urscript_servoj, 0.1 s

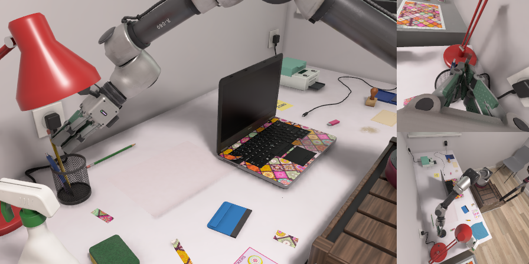R joints -26 53 69 71 34 88, 952 369 897, 32 73 -60, 90 -43 -5, 5. Camera 250 705 1315, 57 -67 -48, -76 -65 1
servoj([-0.4479, 0.9328, 1.2053, 1.2351, 0.5873, 1.5423])
rq_move(243)

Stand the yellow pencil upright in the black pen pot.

servoj([-0.4466, 0.9326, 1.2053, 1.2344, 0.5909, 1.5416])
rq_move(218)
